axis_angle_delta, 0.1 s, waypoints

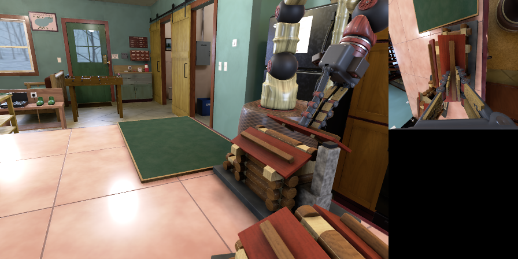R 520 330 189, 46 -19 -87, -80 33 -50, 12. Camera 1075 524 331, -66 -69 -30, -73 68 1

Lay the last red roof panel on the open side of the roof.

position: 0.3 0.3 -0.8; rotation: 0.57 -0.71 0.41 0.4; gripper: 0.0
